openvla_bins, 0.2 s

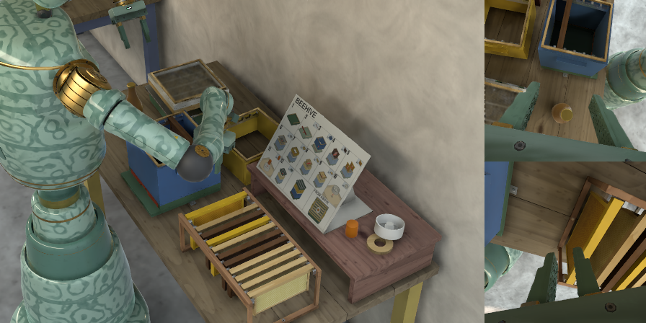R -85 17 2222, -7 86 51, 91 26 -32, 21. L -335 -383 2472, 30 95 14, -86 33 -40, 62. Base. Camera 1664, 0 -77 -64

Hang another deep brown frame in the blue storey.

140 145 107 128 150 146 48 128 128 128 128 128 128 144 128 128 128
